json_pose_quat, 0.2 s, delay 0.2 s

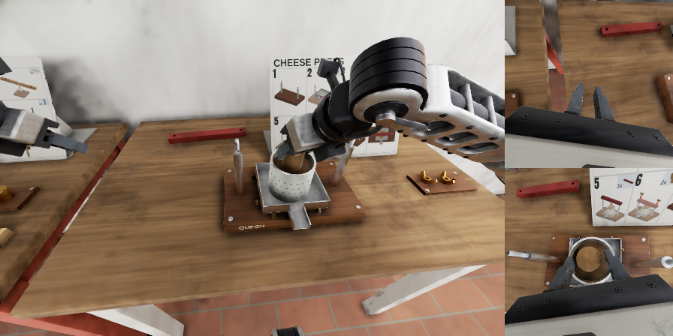R 420 -128 157, 57 15 -81, 25 -97 0, 56. L 481 337 156, 55 -19 -82, -32 -95 0, 20. Base. Head -6 43. Camera 123 -8 390, 73 -7 -68, -10 -100 0
{"right": {"position": [0.420, -0.128, 0.157], "rotation": [0.039, -0.944, -0.118, -0.306], "gripper": 0.056}, "left": {"position": [0.481, 0.337, 0.156], "rotation": [0.050, 0.940, -0.155, 0.299], "gripper": 0.020}, "base": [0.000, 0.000, 0.000], "head": [-0.098, 0.743]}

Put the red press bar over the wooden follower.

{"right": {"position": [0.410, -0.154, 0.193], "rotation": [0.033, -0.946, -0.100, -0.308]}, "left": {"position": [0.480, 0.337, 0.156]}}
